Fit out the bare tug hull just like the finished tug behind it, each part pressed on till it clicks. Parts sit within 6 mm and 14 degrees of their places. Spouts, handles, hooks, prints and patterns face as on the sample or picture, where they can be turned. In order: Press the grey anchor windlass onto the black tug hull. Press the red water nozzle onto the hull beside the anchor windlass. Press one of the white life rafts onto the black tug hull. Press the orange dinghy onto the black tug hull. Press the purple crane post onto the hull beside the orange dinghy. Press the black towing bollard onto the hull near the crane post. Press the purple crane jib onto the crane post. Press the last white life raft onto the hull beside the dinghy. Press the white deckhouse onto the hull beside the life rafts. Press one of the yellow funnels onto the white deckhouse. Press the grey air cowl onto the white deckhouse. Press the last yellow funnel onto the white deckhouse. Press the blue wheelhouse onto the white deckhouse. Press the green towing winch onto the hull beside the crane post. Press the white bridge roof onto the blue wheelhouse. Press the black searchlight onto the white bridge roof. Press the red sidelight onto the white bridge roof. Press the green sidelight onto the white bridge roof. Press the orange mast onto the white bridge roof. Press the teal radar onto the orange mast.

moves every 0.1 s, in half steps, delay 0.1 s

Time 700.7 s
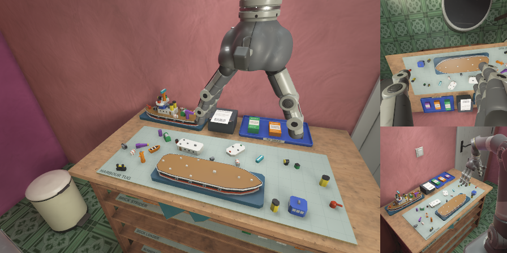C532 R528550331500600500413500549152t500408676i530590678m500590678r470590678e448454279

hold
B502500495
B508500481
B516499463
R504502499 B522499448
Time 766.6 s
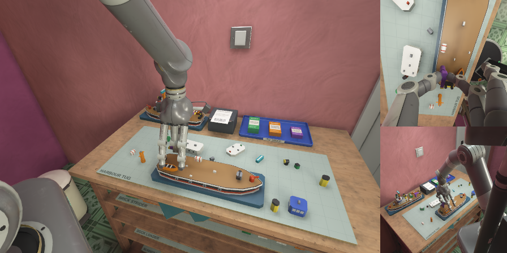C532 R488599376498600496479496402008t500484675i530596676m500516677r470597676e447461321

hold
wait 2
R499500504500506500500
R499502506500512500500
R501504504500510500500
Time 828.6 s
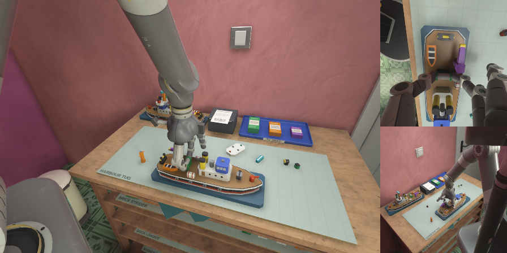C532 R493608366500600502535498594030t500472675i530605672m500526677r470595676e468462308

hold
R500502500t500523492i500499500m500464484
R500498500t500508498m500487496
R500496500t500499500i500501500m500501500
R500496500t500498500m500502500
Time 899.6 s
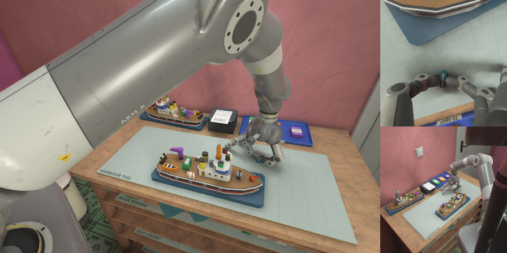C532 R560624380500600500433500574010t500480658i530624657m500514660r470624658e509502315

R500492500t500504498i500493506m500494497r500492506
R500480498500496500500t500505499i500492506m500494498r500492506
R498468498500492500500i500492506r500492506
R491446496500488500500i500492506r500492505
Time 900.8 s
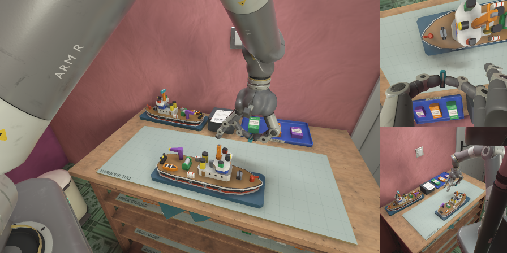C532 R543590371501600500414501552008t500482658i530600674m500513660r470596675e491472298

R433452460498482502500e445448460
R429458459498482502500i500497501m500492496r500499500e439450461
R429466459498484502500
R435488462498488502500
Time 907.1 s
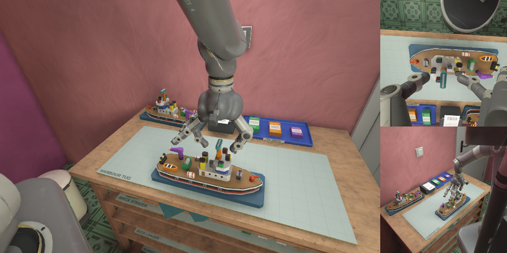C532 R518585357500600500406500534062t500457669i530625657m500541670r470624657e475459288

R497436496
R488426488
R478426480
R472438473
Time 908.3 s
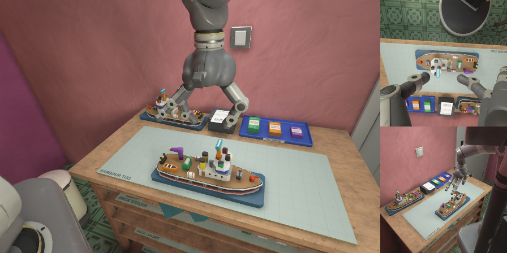C532 R511562350500600500406500534062t500457668i530625657m500541670r470624657e453451282

hold
hold
hold
hold
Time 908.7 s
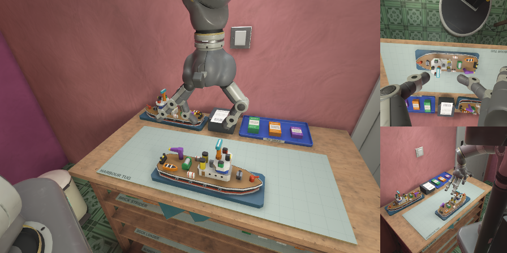C532 R511562350500600500406500534062t500457668i530625657m500541670r470624657e453451282

done
